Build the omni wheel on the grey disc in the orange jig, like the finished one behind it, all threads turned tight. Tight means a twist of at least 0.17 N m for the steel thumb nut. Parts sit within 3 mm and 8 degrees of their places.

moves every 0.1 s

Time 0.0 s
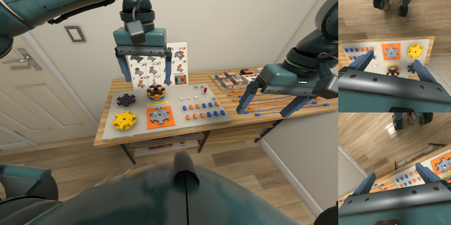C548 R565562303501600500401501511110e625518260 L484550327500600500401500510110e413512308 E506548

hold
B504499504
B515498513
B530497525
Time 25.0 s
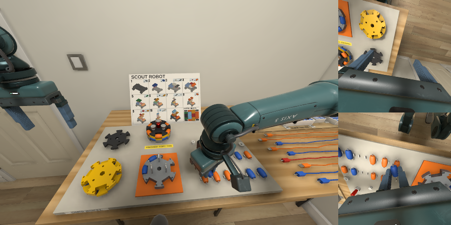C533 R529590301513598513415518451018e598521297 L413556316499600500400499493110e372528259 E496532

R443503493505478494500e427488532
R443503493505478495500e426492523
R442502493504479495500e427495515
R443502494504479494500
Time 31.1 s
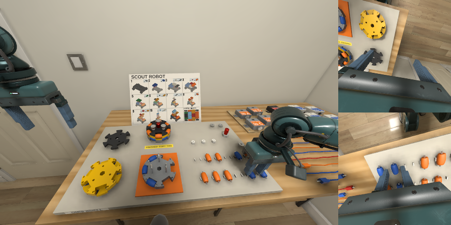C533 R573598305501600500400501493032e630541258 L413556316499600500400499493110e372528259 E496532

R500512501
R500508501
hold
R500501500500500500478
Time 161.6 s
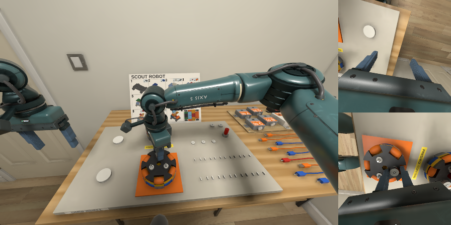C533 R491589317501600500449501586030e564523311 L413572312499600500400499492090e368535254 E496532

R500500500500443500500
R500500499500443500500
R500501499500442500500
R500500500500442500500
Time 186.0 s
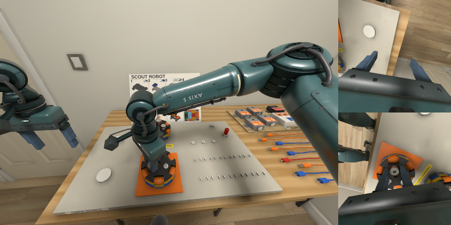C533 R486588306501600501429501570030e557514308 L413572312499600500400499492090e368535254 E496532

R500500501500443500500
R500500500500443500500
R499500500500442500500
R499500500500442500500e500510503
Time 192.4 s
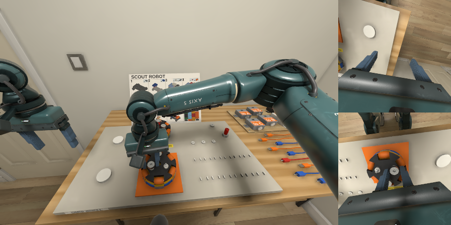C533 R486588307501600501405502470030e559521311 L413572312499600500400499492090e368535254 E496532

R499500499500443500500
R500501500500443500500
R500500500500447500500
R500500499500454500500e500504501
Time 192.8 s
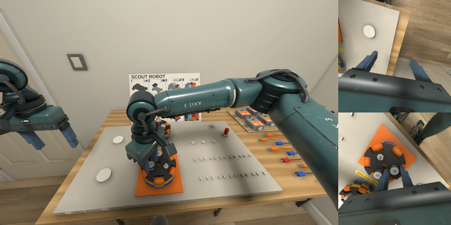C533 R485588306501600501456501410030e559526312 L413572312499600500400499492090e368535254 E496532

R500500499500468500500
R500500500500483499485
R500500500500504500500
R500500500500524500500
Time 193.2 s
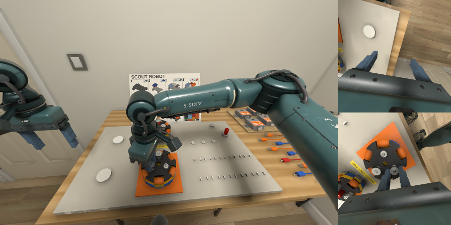C533 R486588306501600501467501405023e559526312 L413572312499600500400499492090e368535254 E496532

R500500500500541500500
R500500500500552500500
R500500500500556500500e499489497
R500500500500557500490
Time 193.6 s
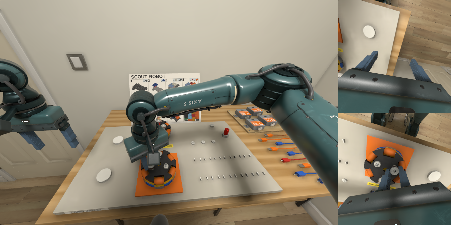C533 R486588307501600501411501455022e559523311 L413572312499600500400499492090e368535254 E496532

R500500500500558500500
R500500500500558500500
R500500500500558500500e498486495
R500500500500558500500
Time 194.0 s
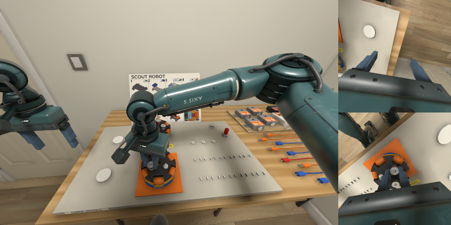C533 R486588307501600501408501539022e558518310 L413572312499600500400499492090e368535254 E496532

R500500500500557500500
R500500500500557500500
R500500500500558500500e496485494
R500500500500558500500
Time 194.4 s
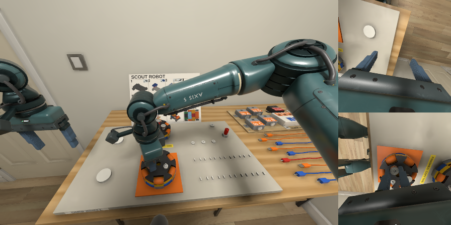C533 R486588306501600500470500595022e557513308 L413572312499600500400499492090e368535254 E496532

R499500500500558500500
R499500500500558500500e493484491
R499500500500557500500
R499500500500557500500
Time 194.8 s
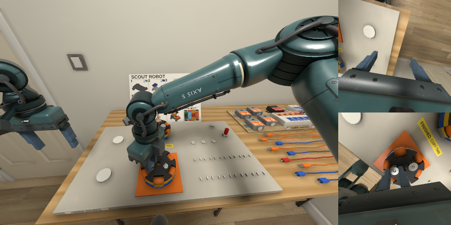C533 R486588306501600500553499585022e555506304 L413572312499600500400499492090e368535254 E496532

R499501500500558500500
R499501500500558500500e490481487
R500501501500558500500
R500501501500558499500
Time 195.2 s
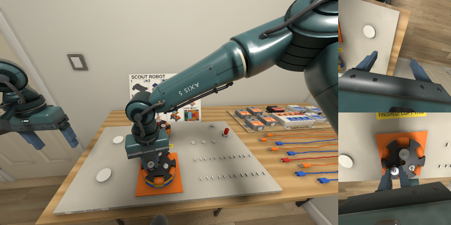C533 R486588306501600500599499514022e551498299 L413572312499600500400499492090e369535254 E496532

R500501501500557499500
R500501501501557499500
R500501501501553499500
R500501501500545499500
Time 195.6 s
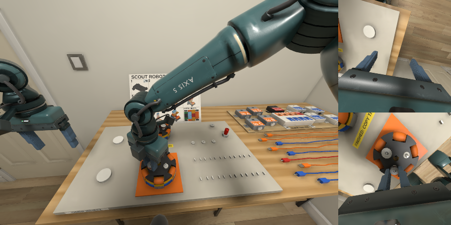C533 R486588306501600500578499437022e546491292 L413572312499600500400499492090e369535254 E496532

R501501501500532500500
R501501500500520500500
R501501500500509499500
hold
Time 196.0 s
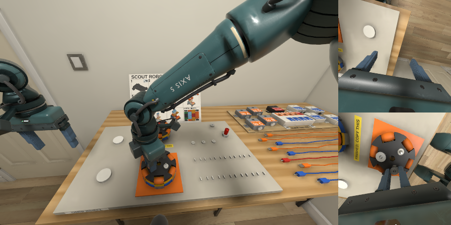C533 R486588306501600500559500420022e543489289 L413572312499600500400499492090e369535254 E496532

hold
R501501500500487500510
R501501500500472500508
R501501500500458500500
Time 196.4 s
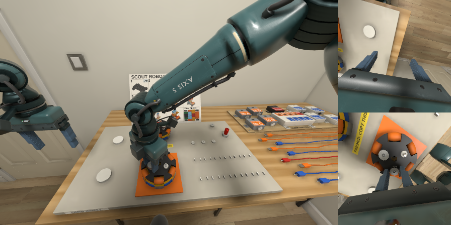C533 R486588306501600500574499433030e545490291 L413572312499600500400499492090e368535254 E496532

R500499500500448500500
R500499500500443500500
R500500500500442500500
R500500500500443500500e509516513
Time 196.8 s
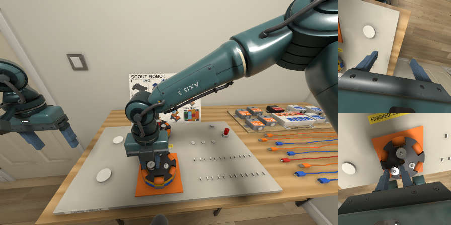C533 R486588306501600500598499519030e551498298 L413572312499600500400499492090e368535254 E496532

R500500500500443500500
R500500501500443500500
R501500501500442500500
R501500501500443500500e507515509
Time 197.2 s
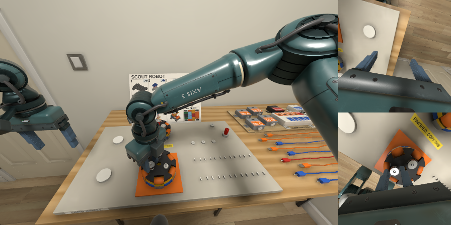C533 R486588306501600500549499587030e555505304 L413572312499600500400499492090e368535254 E496532

R500500500500443500500
R500500500500443500500
R500500501500442500500
R499500501500442500500e503513506
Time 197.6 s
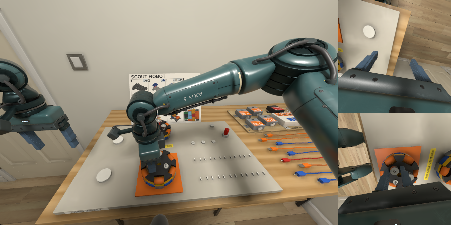C533 R486588307501600501465500594030e557512307 L413572312499600500400499492090e368535254 E496532

R499500500500443500500
R500500500500443500500
R500500500500442500500e502512505
R499500500500442500500
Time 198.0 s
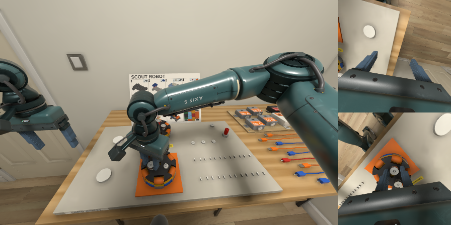C533 R486588307501600501406501534030e558518310 L413572312499600500400499492090e368535254 E496532

R499500500500442499500
R499500500500443500500
R499501500500443500500e501509503
R500501500500442500500
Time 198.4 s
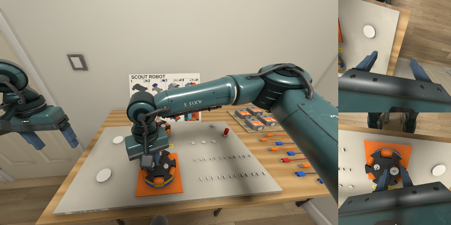C533 R486588307501600501413501450030e559523311 L413572312499600500400499492090e368535254 E496532

R500500499500443500500
R500500499500448500500
R500500500500455500500
R499500500500467499500
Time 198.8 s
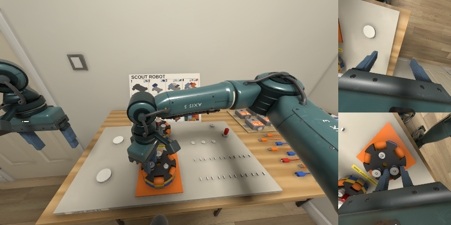C533 R486588306501600501463501407030e559528313 L413572312499600500400499492090e368535254 E496532

R500500500500482499485e500500500
R500500500500504500500
R500500500500524500500
R500500500500541500500
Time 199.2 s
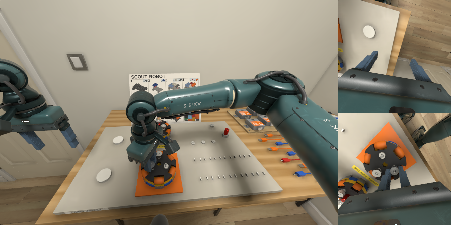C533 R485588306501600501462501408023e559527312 L413572312499600500400499492090e368535254 E496532

R500500500500552500500e500489497
R500500500500556500500
R500500500500557500490
R500500500500558500500
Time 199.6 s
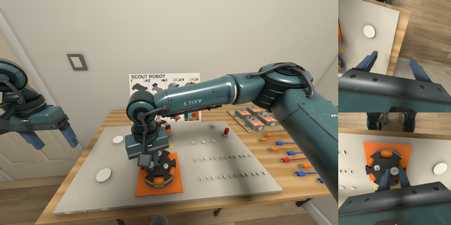C533 R486588307501600500403501475022e559523311 L413572312499600500400499492090e368535254 E496532

R500500500500558500500e498487496
R500500500500558500500
R500500500500557500500
R500500500500557500500
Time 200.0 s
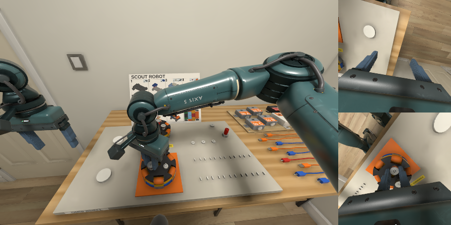C533 R486588307501600500418501558022e558518310 L413572312499600500400499492090e368535254 E496532

R500500500500558500500e496485494
R500500500500558500500
R499500500500558499500
R499500500500557499500
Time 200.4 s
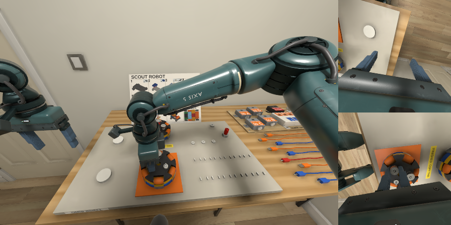C533 R486588306502600500491500600022e557512307 L413572312499600500400499492090e368535254 E496532

R499500500500557500500
R499500500501558500500e494482491
R499500500501558500500
R499500500501558500500
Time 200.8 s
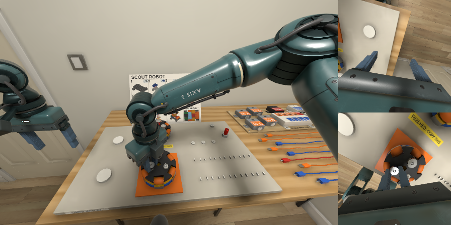C533 R486588306501600500570499571022e555505304 L413572312499600500400499492090e368535254 E496532

R499500500501557500500e491482487
R499500501501557500500
R499500501500558499500
R500500501500558499500
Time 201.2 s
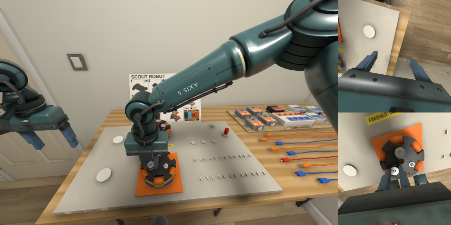C533 R486588306501600500600499503022e551498299 L413572312499600500400499492090e368535254 E496532

R500500501501557499500
R500500501501552499500e485482482
R500501501500545499500
R500501500500533500500
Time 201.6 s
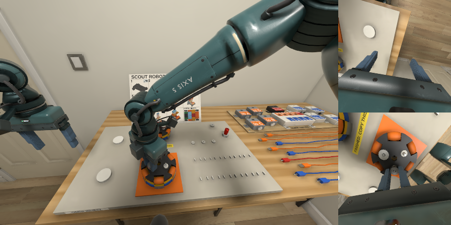C533 R486588306501600500569499428022e545491292 L413572312499600500400499492090e368535254 E496532

R500501500500520500500
R501500500500509499500
hold
hold
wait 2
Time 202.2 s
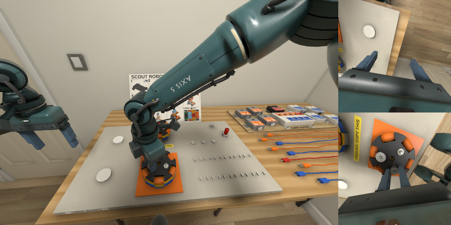C533 R486588306501600500560499420022e544489290 L413572312499600500400499492090e369535254 E496532

hold
hold
R501500499
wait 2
R501500500500500500500
R501500500500493500510
R501500500500481500508
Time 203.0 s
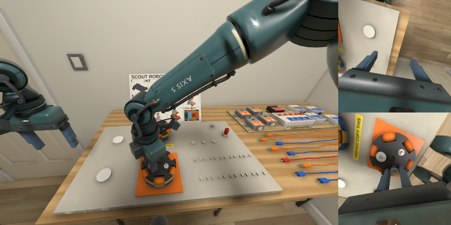C533 R486588306501600500566499425030e544490290 L413572312499600500400499492090e369535254 E496532

R500500500500466500500
R500500500500453500500
R500500500500445500500
R500500500500443500500
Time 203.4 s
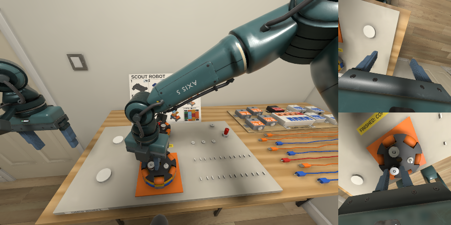C533 R486588306502600500599499487030e549495296 L413572312499600500400499492090e368535254 E496532

R500500500500443500500
R501500500500442500500
R501500501500443500500e509516512
R500500501499443500500
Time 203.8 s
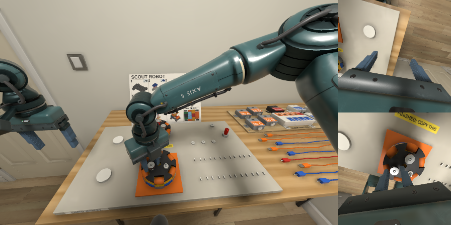C533 R486588306502600501574498567030e554503302 L413572312499600500400499492090e368535254 E496532

R500500500499442500500
R500501500500442500500e506515508
R500500501500443500500
R500500501500443500500
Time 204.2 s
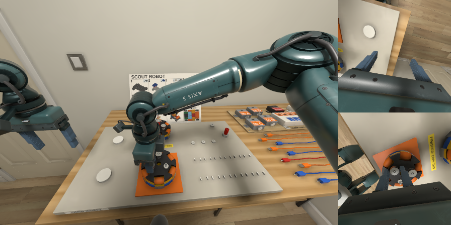C533 R486588306502600501497500600030e556510306 L413572312499600500400499492090e369535254 E496532

R500500501500443500500
R500500500500443500500e503511505
R499500500500443500500
R499500500500442500500
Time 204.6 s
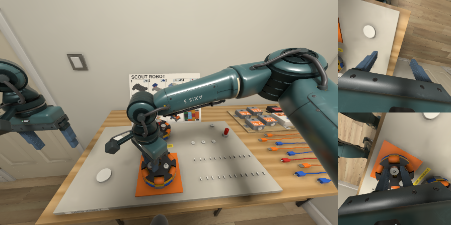C533 R486588306501600501429500570030e558516309 L413572312499600500400499492090e368535254 E496532

R499500500499442500500
R499500500499443500500e501511504
R500500500500443500500
R500500500501442500500
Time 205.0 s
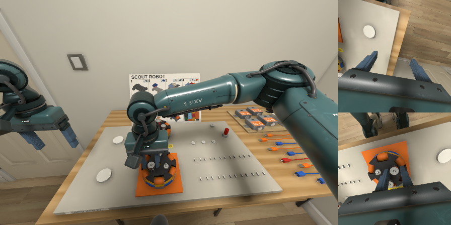C533 R486588307501600501400501492030e559522311 L413572312499600500400499492090e368535254 E496532

R499500499500442500500
R499500500500443500500e500508502
R500500500500445500500
R500500500500450500500
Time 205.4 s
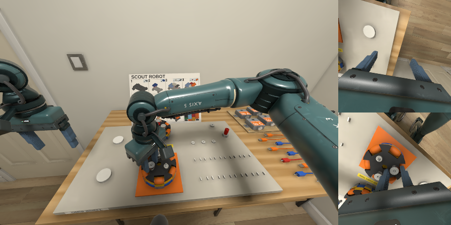C533 R486588306501600501449501414030e559526312 L413572312499600500400499492090e368535254 E496532

R500500499500461500500
R500500500500474500500
R500500500500493500470
R500500500500513500500
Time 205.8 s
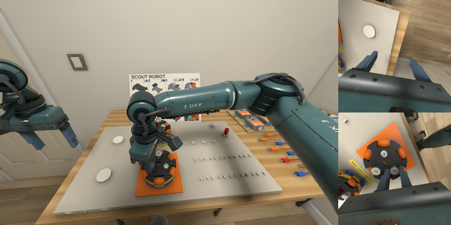C533 R486588306501600501473501404023e559528313 L413572312499600500400499492090e368535254 E496532

R500500500500531500500e499492498
R500500500500545500500
R500500500500553500500
R500500500500555500500
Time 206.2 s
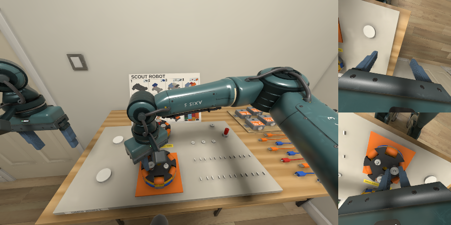C533 R486588306501600501418501443022e559525312 L413572312499600500400499492090e368535254 E496532

R500500500500556500500e498488497
R500500500500556500500
R500500500500555500500
R500500500500555500500
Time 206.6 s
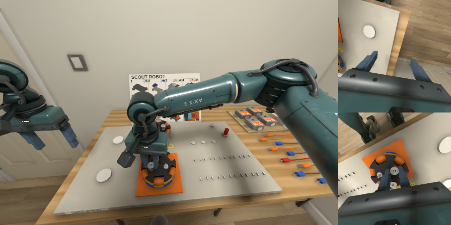C533 R486588307501600501402501522022e559521311 L413572312499600500400499492090e368535254 E496532

R500500500500556500500e498487495
R500500500500556500500
R500500500500555500500
R500500499500555500500
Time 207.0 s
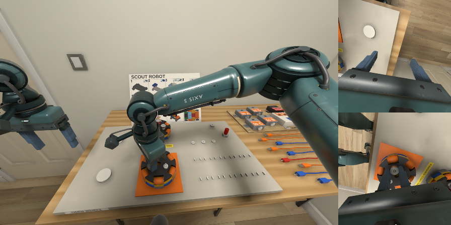C533 R486588306501600501451500587022e558515309 L413572312499600500400499492090e368535254 E496532

R500500499500556500500e496485494
R500500500500556500500
R500501500500556500500
R500501500500556500500e494484491
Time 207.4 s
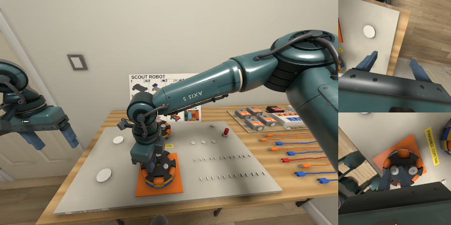C533 R486588306501600500533499595022e556510306 L413572312499600500400499492090e368535254 E496532

R500501500500555500500
R500501500500555500500
R500501500500556500500
R500501500500556499500
